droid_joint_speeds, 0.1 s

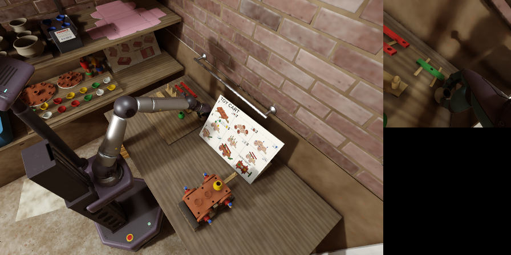R joints -8 38 -11 78 14 28 -9, 704 21 860, 0 0 -100, 100 1 0, 22, tips 15 29 124, 24 65 125, 6 67 125, -10 40 59, -21 39 54. Torso joints 524. Base. Camera 169 -610 1865, 34 48 -81, 81 -58 -1

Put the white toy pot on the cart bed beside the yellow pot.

[-0.03, -0.11, -0.05, -0.09, -0.04, 0.20, 0.04, 0.93, 0.000, 0.000, 0.000, 0.000, 0.000, 0.000, 0.000, 0.000, 0.000, 0.000, 0.000, 0.000, 0.000, 0.000, 0.000, 0.000, 0.000, 0.000, 0.00]
